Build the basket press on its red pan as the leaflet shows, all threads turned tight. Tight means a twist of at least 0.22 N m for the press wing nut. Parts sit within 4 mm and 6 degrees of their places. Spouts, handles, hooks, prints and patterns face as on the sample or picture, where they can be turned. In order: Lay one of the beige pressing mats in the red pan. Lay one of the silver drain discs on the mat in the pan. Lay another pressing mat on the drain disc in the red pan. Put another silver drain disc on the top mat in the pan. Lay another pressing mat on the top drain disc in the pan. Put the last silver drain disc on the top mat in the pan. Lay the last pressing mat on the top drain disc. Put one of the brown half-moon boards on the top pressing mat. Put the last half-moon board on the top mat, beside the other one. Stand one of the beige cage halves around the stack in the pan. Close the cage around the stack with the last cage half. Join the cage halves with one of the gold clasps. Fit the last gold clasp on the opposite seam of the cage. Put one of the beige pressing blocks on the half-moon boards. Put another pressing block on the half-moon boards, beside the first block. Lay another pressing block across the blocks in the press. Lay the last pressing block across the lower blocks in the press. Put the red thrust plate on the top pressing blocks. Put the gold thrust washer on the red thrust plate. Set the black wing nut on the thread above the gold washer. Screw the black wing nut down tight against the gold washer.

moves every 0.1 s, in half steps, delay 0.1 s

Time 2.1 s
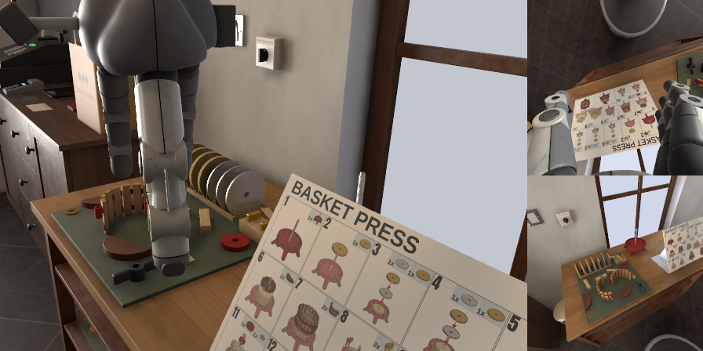C522 R482538340500600500472500596152t500408676i530590678m500590678r470590678e397420347

hold
Ri500503499r500503499
Ri500513494r500513494
Ri500520490r500520490
Ri500528482r500528482
Ri500522485r500522485
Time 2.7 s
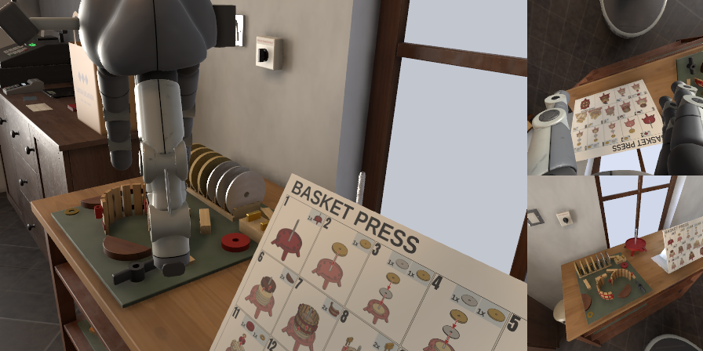C522 R482538340500600500472500596152t500408676i530605672m500590678r470605672e397420347

Ri500515489r500515489
Ri500508494r500508494
hold
Rt500501500m500499500
R499492509500504500500t500509500m500491500
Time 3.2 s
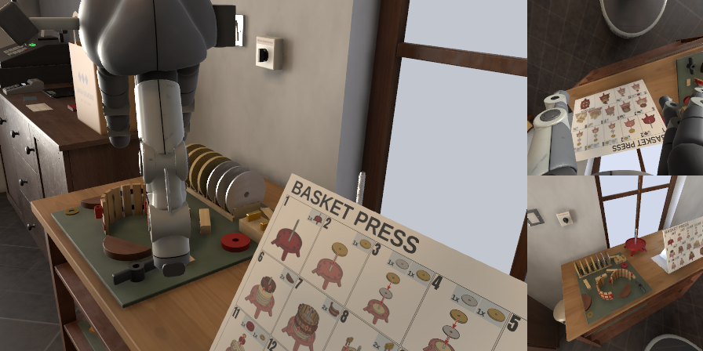C522 R482538340500600500472500596152t500407676i530624658m500590678r470624658e397420347

R494482523500510500500t500512500m500488500
R486476549500518500500t500511500m500489500
R479480576500530500500t500509499m500492499
R476486591500536500500t500506499m500497499
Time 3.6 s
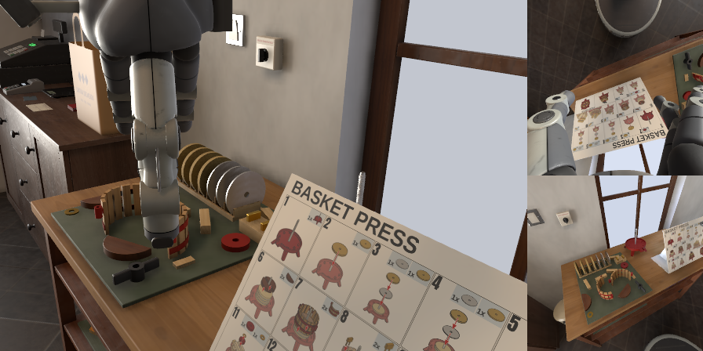C522 R481535346500600500480500598137t500418676i530624658m500578679r470624658e394419348

R474492597500538500500t500500499m500497500
R474496600500540500500t500500499m500499500
R473498602502540501500t500502500
R473500602502540501500t500505502i500499500m500489502r500499500
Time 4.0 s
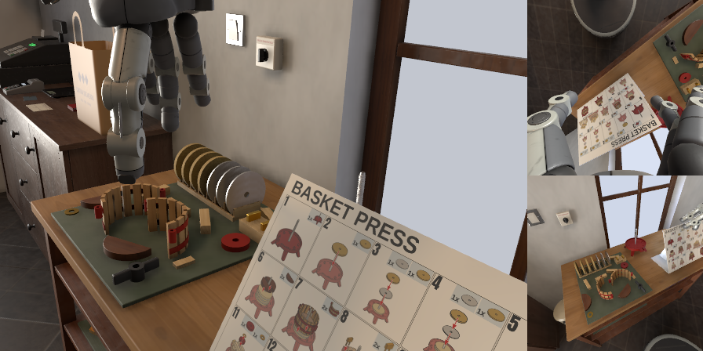C522 R475533367501600499510500600129t500421676i530624658m500574678r470624658e389417351

R473502599502540501500t500501500i500501499m500499500r500501499
R473502599502540501500t500501500i500503498m500501500r500503498
R474502600502538501500i500503497m500505499r500503497
R474504600500538500500i500503497r500503497
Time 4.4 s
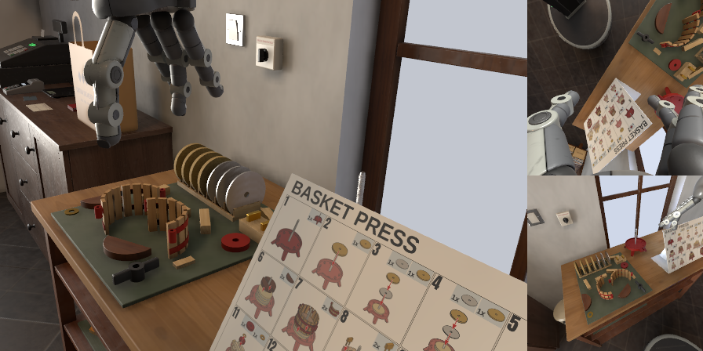C522 R469533390500600500540500592123t500424676i530622660m500571679r470622660e388418356

R474506600501540498500
R474504597503538500500
R474506590502536501500
R482506573500530500500
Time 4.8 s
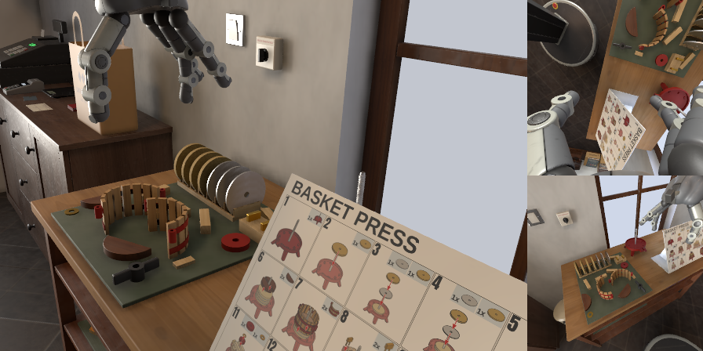C522 R463534412500600500566500575125t500425676i530624657m500573678r470624657e390420364

R488504551501520498500
R493500527503510500500
R497498508
hold
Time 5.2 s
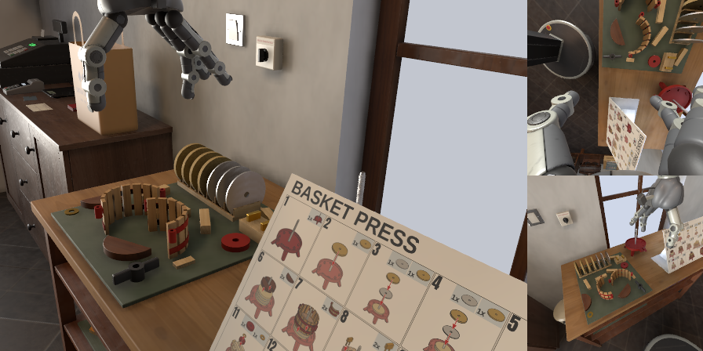C522 R460535424500600499577500563125t500425676i530624657m500573678r470624657e391422369

hold
B501500500
B510500499
B524500498
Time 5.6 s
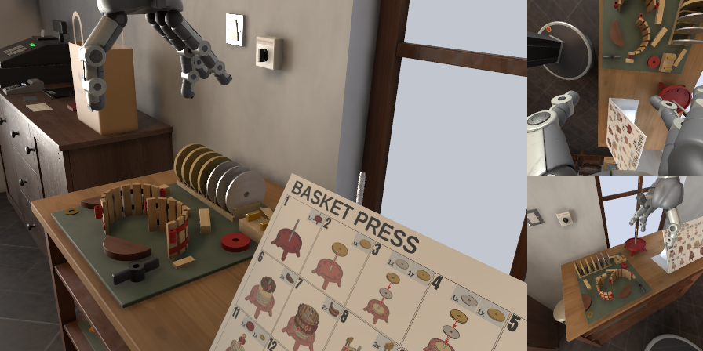C522 R460535424500600500577500563125t500425676i530624657m500573678r470624657e391422369

B539500496
B549500495
B554500494
R500500500 B553500494
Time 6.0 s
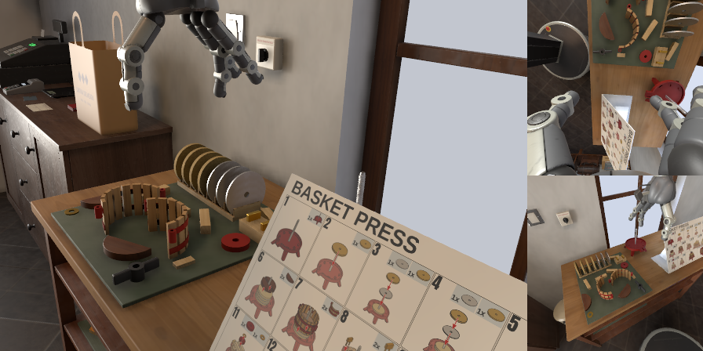C522 R476535428500600500578500563125t500425676i530624657m500573678r470624657e406422373

B547500495
B537500496
B523500498
hold
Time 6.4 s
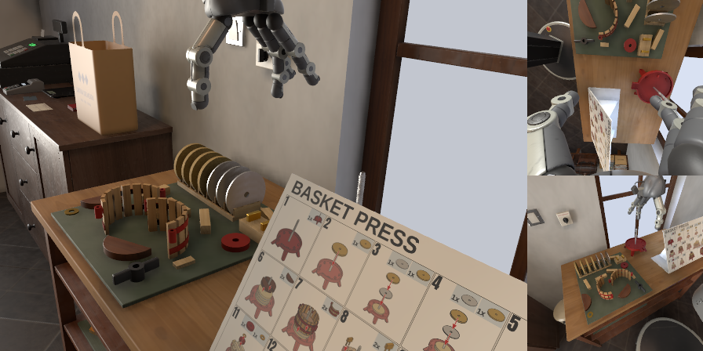C522 R498535432500600500579500562125t500425676i530624657m500573678r470624657e427422378

hold
hold
hold
hold
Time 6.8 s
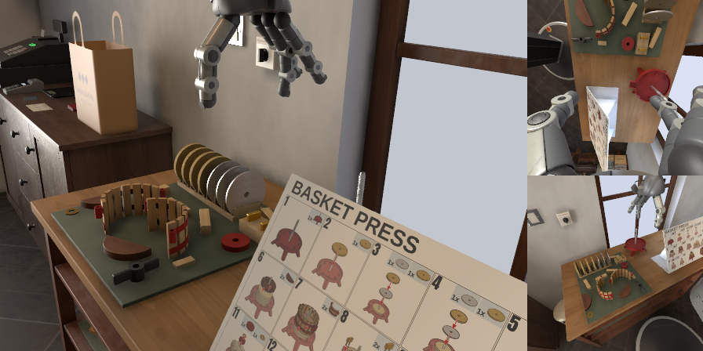C522 R499534432500600500579500561125t500425676i530624657m500573678r470624657e429422378

hold
hold
hold
hold
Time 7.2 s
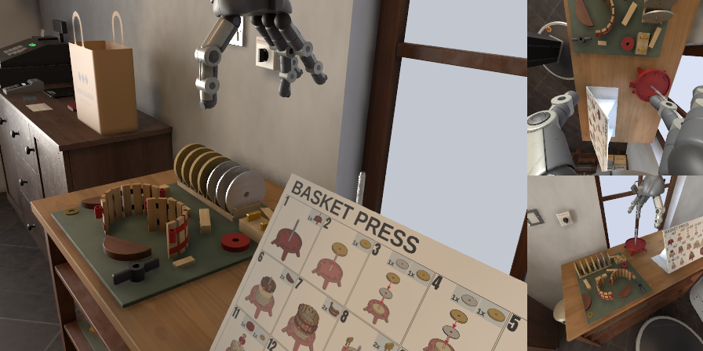C522 R499535432500600500579500562125t500425676i530624657m500573678r470624657e429422378

R500504500
R500512500e500512500
R500522500e498524499
R500532500e498534499
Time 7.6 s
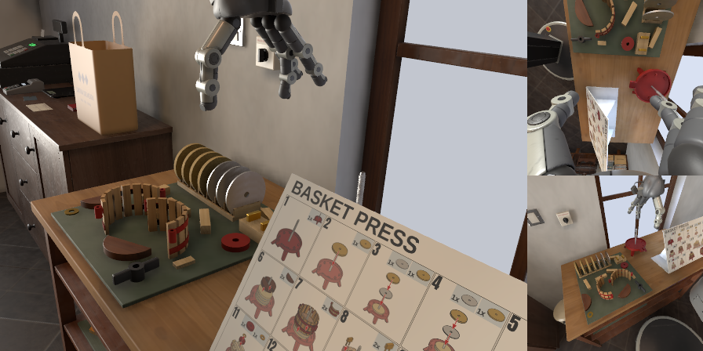C522 R499536432500600500579500562125t500425676i530624657m500573678r470624657e429423379

R500540500e500540500
R500550500e503544502
R500552500e503542502
R501544498e502540501
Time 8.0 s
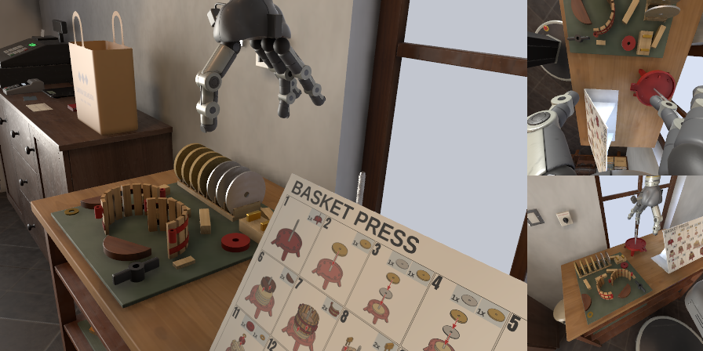C522 R499545432500600500579500562125t500425676i530624657m500573678r470624657e429431379

R501534498e498538499
R500536500e498538499
R500540500e500540500
R500542500e500540500
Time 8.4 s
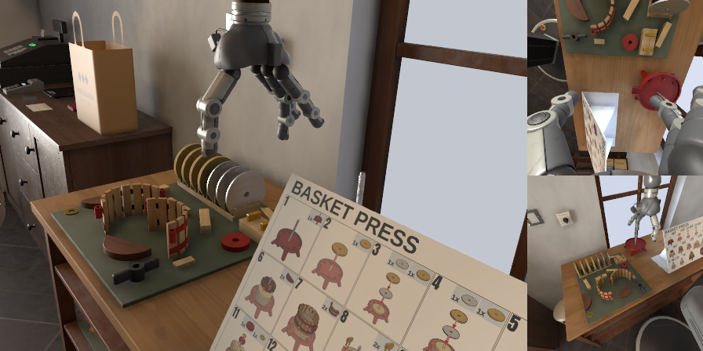C522 R500555432500600500579500562125t500425676i530624657m500573678r470624657e430440379

R500538500e498540499
R498538499e498540499
R500538500e498540499
R500540500e500540500
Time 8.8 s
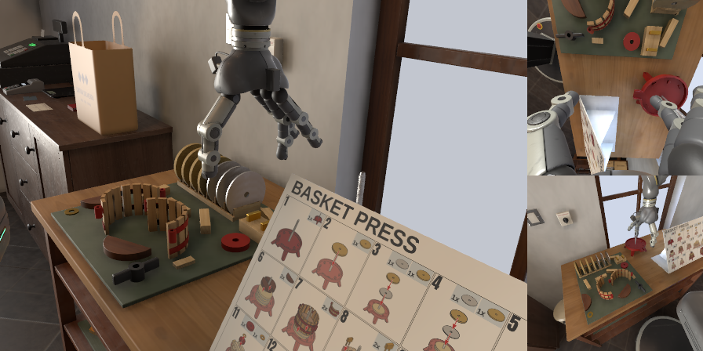C522 R499564432500600500579500562125t500425676i530624657m500573678r470624657e429449379

R500540500e500540500
R500540500e500540500
R500540500e500540500
R500538500e500540500
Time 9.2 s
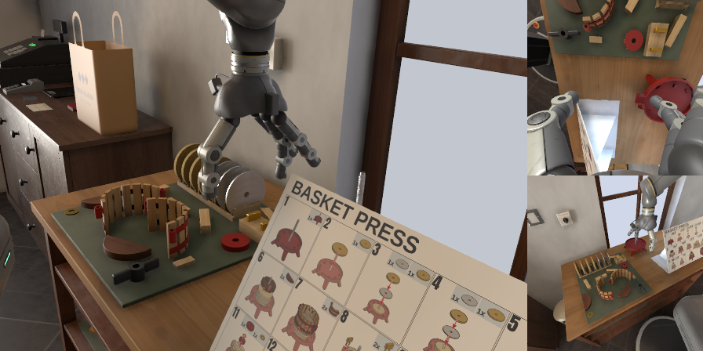C522 R499573432500600500579500562125t500425676i530624657m500573678r470624657e429458379

R500538500e498540499
R500536500e498540499
R500532500e498538496
R500522500e498532496
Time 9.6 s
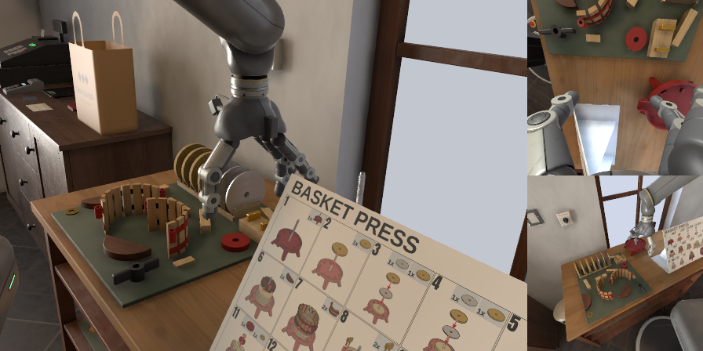C522 R499582432500600500579500562125t500425676i530624657m500573678r470624657e429467379

R501510498e498516499
hold
R498502499
hold
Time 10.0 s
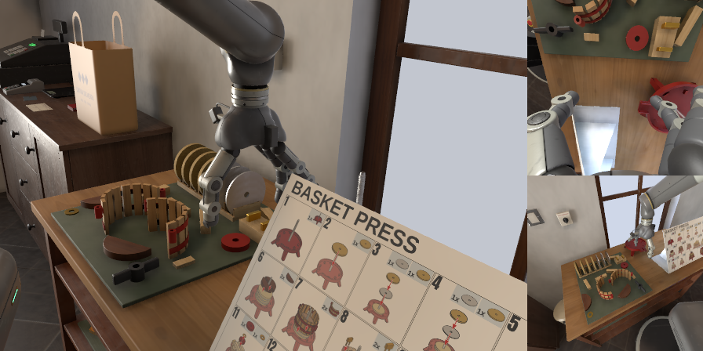C522 R500584432500600500579500562125t500425676i530624657m500573678r470624657e429472378

hold
Rt500499500m500501500
Rt500490500m500510500
Rt500486501m500517500
hold
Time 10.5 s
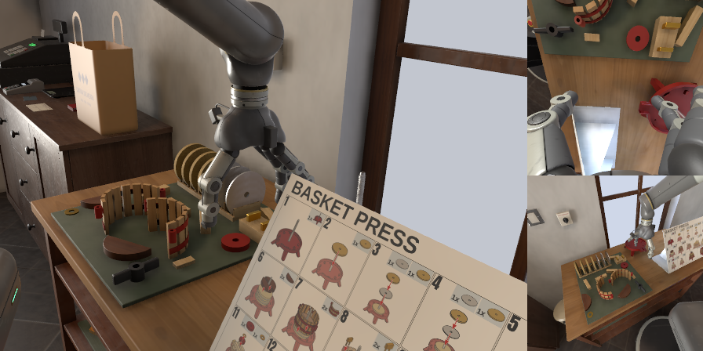C522 R499585432500600500579500562136t500420676i530624657m500579678r470624657e429471378

Rt500494501
Rt500495499
hold
hold
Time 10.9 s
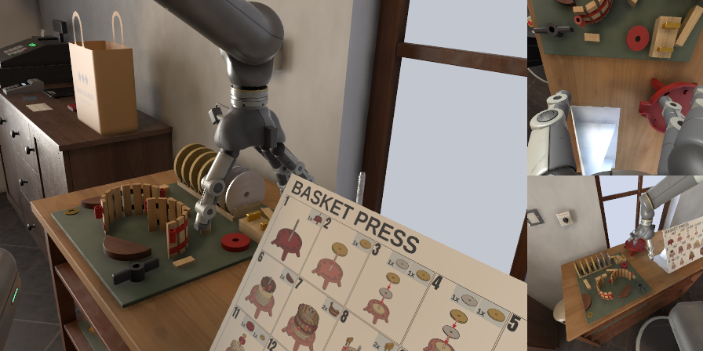C522 R499585432500600500579500562152t500410677i530624657m500591678r470624657e429471378

hold
R501498503t500501500m500499500
R497488515503500502500t500510500m500491500
R492480533507500505500t500512500m500488500
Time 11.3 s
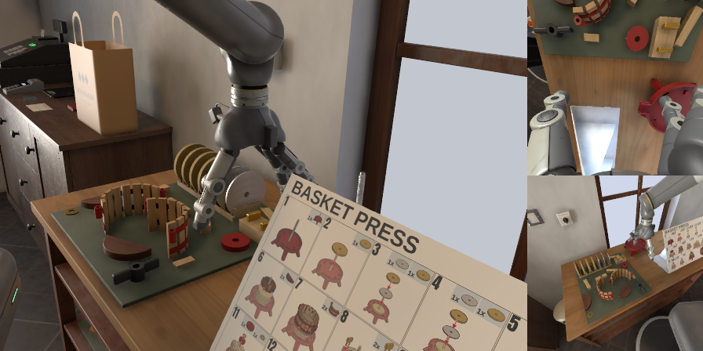C522 R499584433500600500579500562152t500408676i530624657m500590678r470624657e429471378

R487484561510500510500t500511500m500489500
R481490587515500513500t500509499m500491499
R481498598520500514500t500504502i500498502m500491502r500498502
R478502599520500514500t500498500i500501500m500499500r500501500
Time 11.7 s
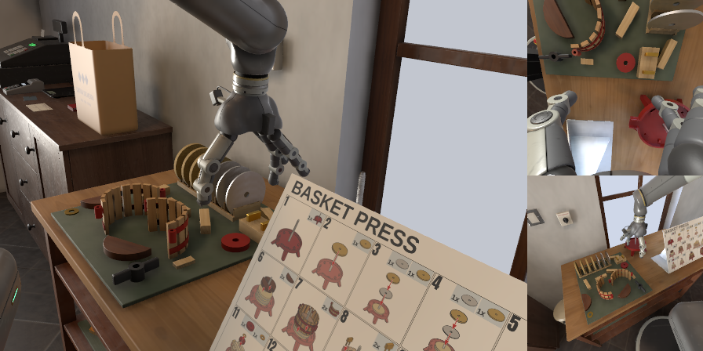C522 R496581448492599510579500562130t500422676i530624657m500575678r470624657e431473382

R480504600519500515500t500500499m500500499
R480506603520500516500t500502499m500501499
R478510602521502515500t500503500m500499500
R478510599521502515500t500514502i500498502m500479502r500498502
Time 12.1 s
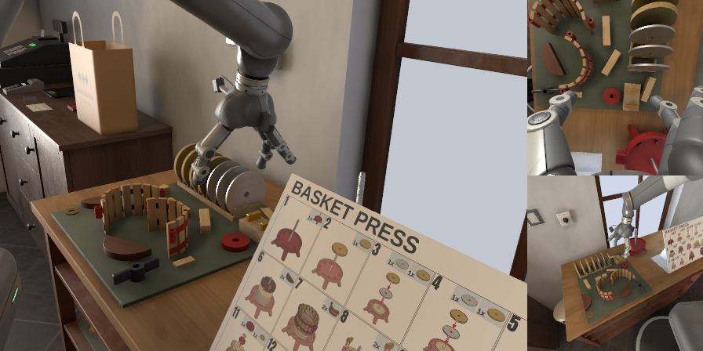C522 R491582471481595523579501562128t500422676i530624657m500574678r470624657e438479389

R477510601521500515500t500501500i500500499m500499500r500500499
R478512602521500515500t500508501i500499501m500489501r500499501
R478514602521502515500t500496498i500502498m500511498r500502498
R480514600523502513500i500504496r500504496
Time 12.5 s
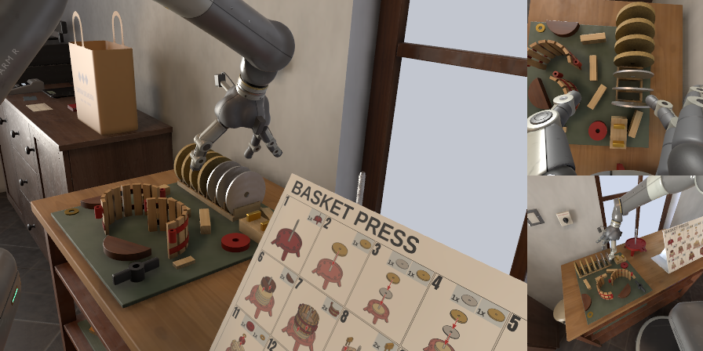C522 R486584494470588536579501562113t500428677i530621660m500564680r470621660e446487397

R480514596521500512500t500496499i500503497r500503497
R480512588518500512500i500503497r500503497
R485510567515502510500i500504496r500504496e516538530
R492508543511502505500t500499500
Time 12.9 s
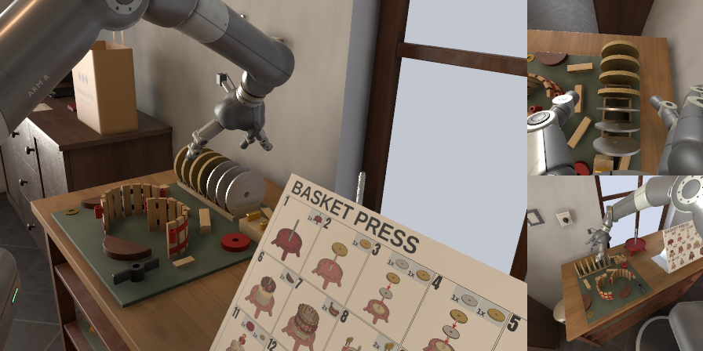C522 R481587515462579547579501562125t500425676i530622660m500573678r470622660e452498406

R496502519
R499500504
R500500500502500501500
hold
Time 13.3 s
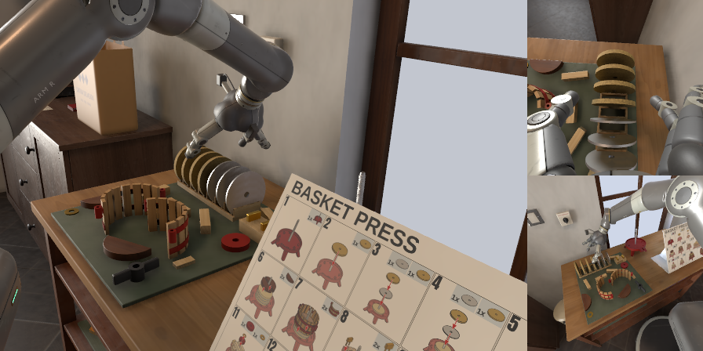C522 R480588519461577550579500561125t500424676i530622660m500573678r470622660e453501408

hold
R501516498
R502532497500502500500
R504548498
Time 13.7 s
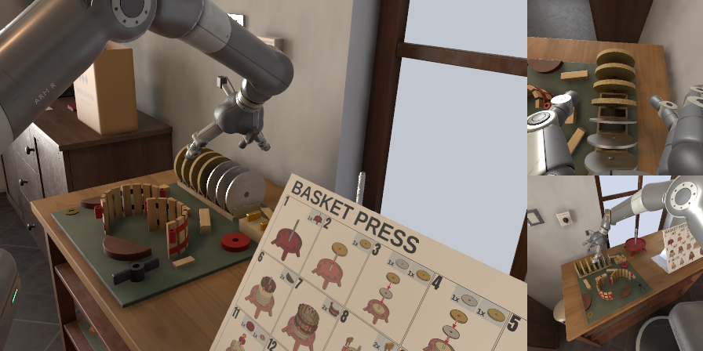C522 R480590518461577550579500561126t500424676i530622660m500573678r470622660e454501408

R501554498
R501560498
R500558500
R500544500
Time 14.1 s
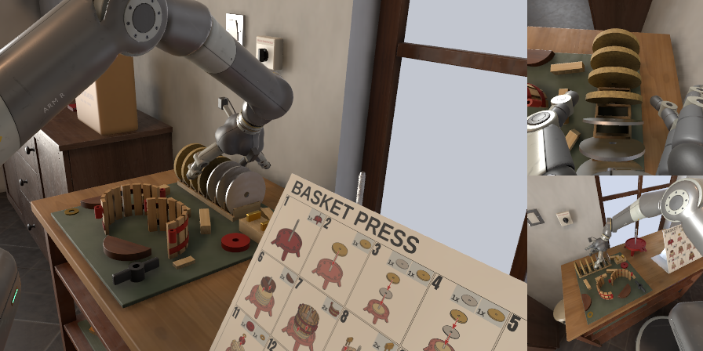C522 R481603518461577551579500561126t500424676i530622660m500573678r470622660e457506410

R498528499
R498514499
hold
hold
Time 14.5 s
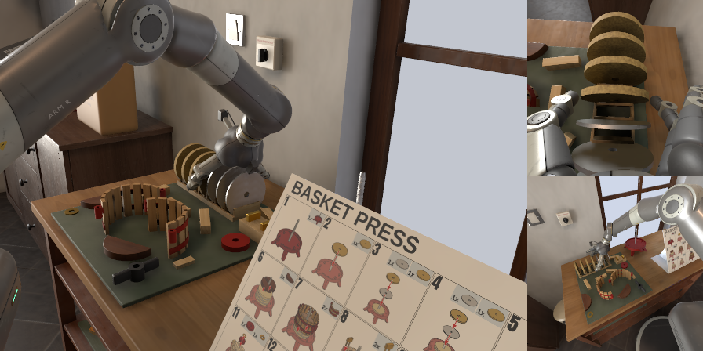C522 R480608518461577551579500561126t500424676i530622660m500573678r470622660e458509411

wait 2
Rt500510500i500506495m500490500r500506495
Rm500483502
Rt500510500m500483501
Rt500509500i500501499m500483501r500501499
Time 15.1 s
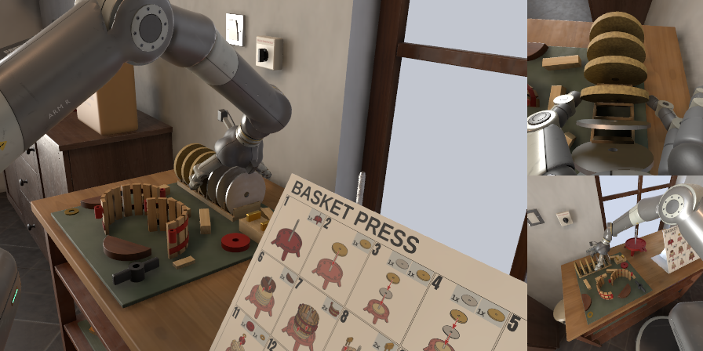C522 R480608518461577551579500561109t500431676i530626656m500563679r470626656e458509411

Rt500511500m500483500
Rt500513500m500483500
Rt500515500
Rt500519500
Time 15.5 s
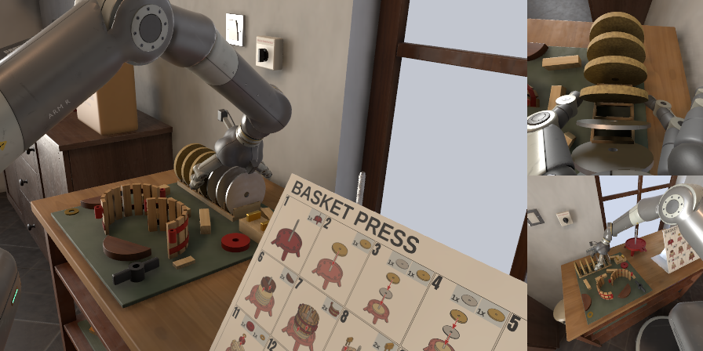C522 R480608518461577551579500561106t500432675i530626655m500562679r470626655e458509411

R501500498t500522500
Rt500524500
hold
hold
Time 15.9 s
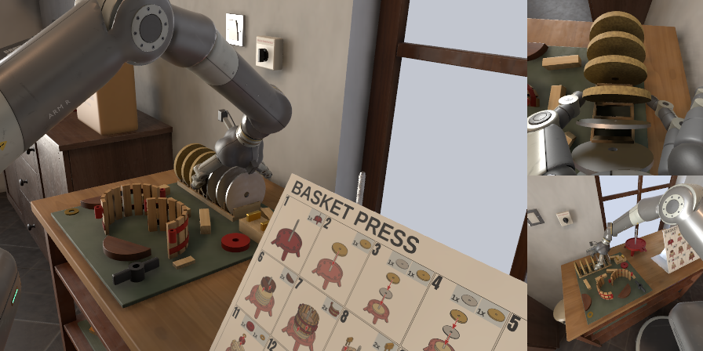C522 R481608518461577551579500561105t500437676i530626655m500566678r470626655e458509411

R502480501
R502456501
R498430499
R498410499
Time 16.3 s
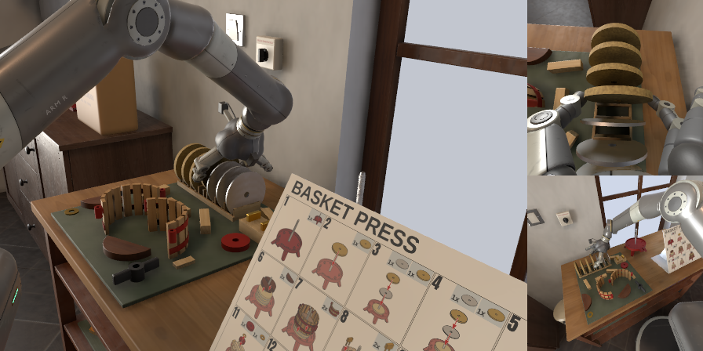C522 R481602518461577551579500561105t500439676i530626656m500568678r470626656e457507410

R500400500
R503402495498498499500
R523418477488498492500
R543436455478500482500
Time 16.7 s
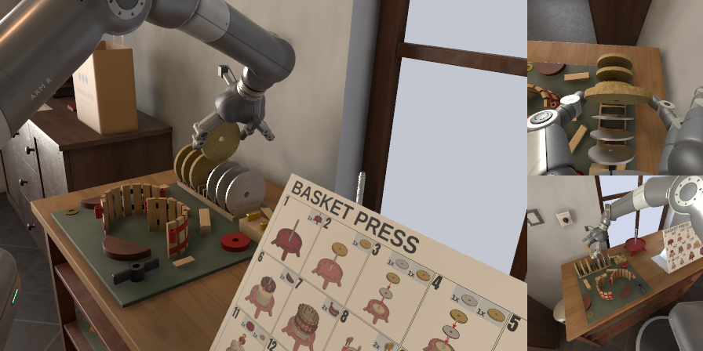C522 R482580517462578549579500561105t500439676i530626656m500568678r470626656e453499406

R558454440470500477500
R564466435465498473500
R568474433463498472500
R568478433462498471500
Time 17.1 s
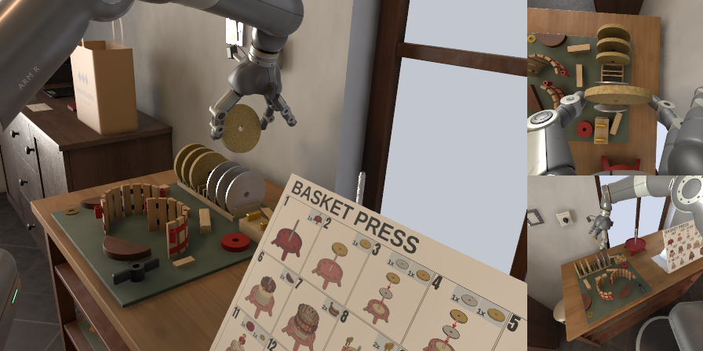C522 R495571503477593530579499561105t500439676i530626656m500568678r470626656e448496407

R569482431462498471500
R569486431462498471500
R569488431462498471500
R568488430463498469500
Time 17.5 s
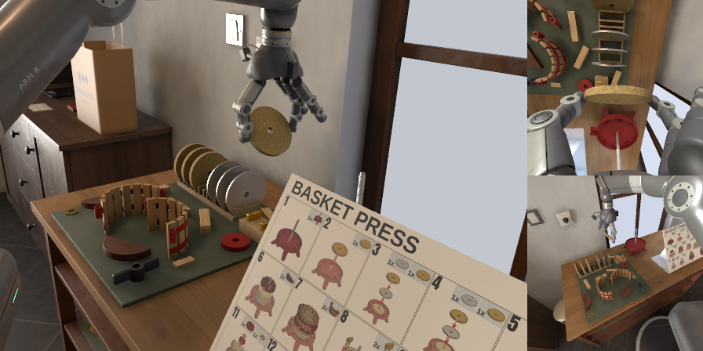C522 R511567488498600503578500562105t500439676i530626656m500568678r470626656e447498411

R568492430463498469500
R568492430462498471500
R569496431462498471500
R570498430461498468500
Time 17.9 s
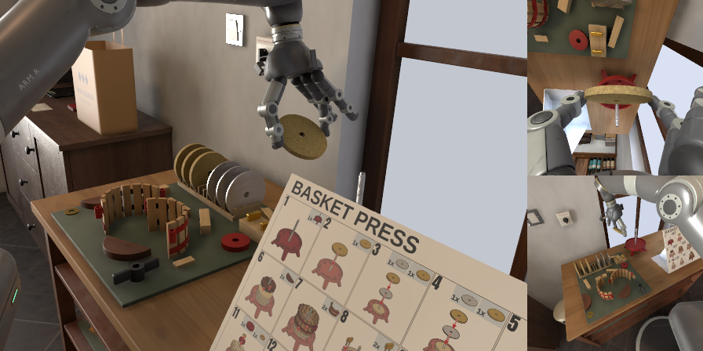C522 R526564472520595476578499563105t500439676i530626656m500568678r470626656e446501415

R569500428461498468500
R569504428463498469500
R567512434464498471500
R561514440468498473500
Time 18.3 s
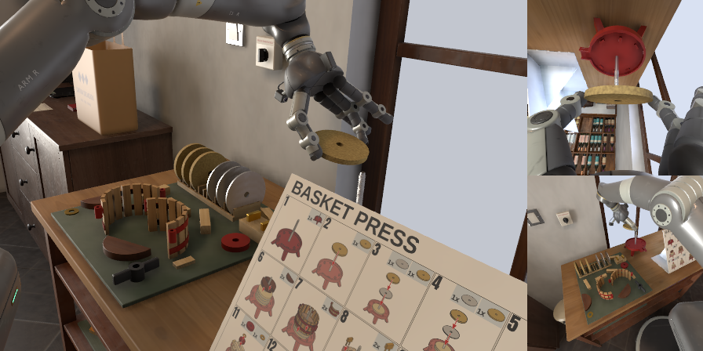C522 R542564455540578452577499564105t500439676i530626656m500568678r470626656e444504419

R542520456476498481500
R524522475485498490500
R511514488492500494500
hold
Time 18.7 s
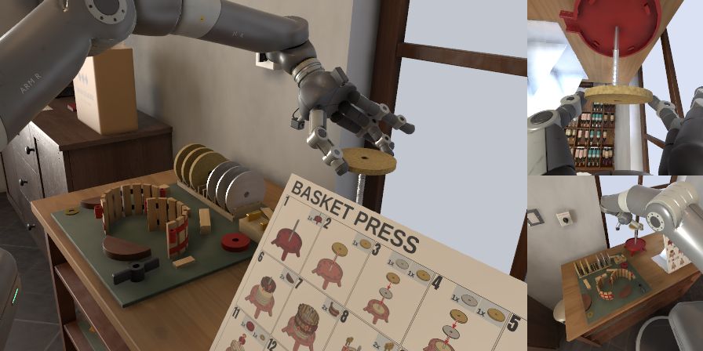C522 R550567447549565442577499564105t500439676i530626656m500568678r470626656e443508422

R501502498
hold
hold
hold
R493510495
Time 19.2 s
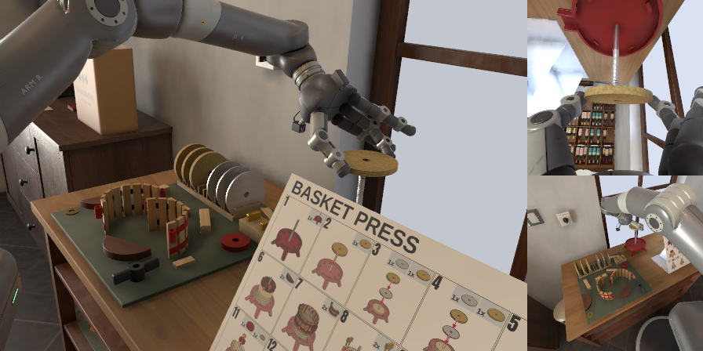C522 R551567447550564441577500564105t500439676i530626656m500568678r470626656e444509422

R490520493e485494504
R493524495
R498530499
R501548498
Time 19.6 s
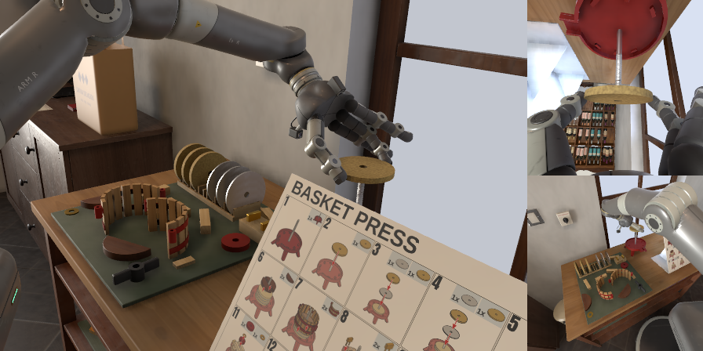C522 R549571446550564441577499564105t500439676i530626656m500568678r470626656e442508423

R500564500
R499574502
R500578500
R501578498
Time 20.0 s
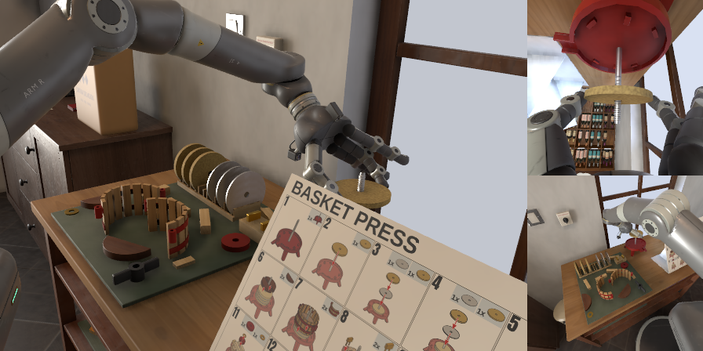C522 R549585446549564441577500564105t500439676i530626656m500568678r470626656e443512425

R500578500
R497566501
R500548500
R500530500
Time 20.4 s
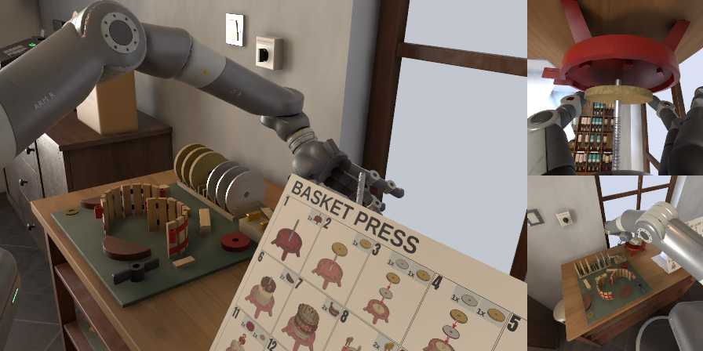C522 R549601446549564441577500564105t500439676i530626656m500568678r470626656e445519428

R500516500
R498506499
Rt500497500
R500504500t500495500
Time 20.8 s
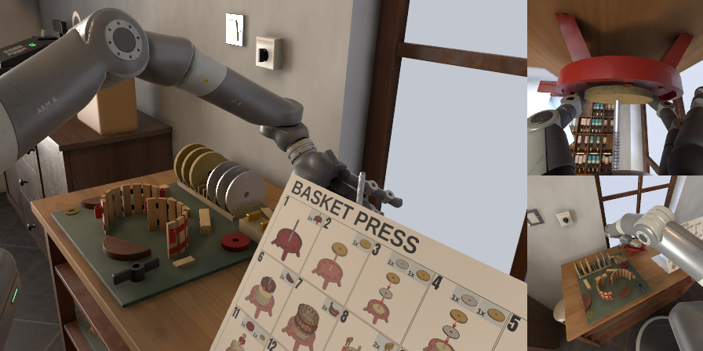C522 R549605446550564441577500564105t500440676i530626656m500568678r470626656e446521429

Rt500494499
Rt500499500m500485501
Rt500502500m500497500
R495502497m500504500
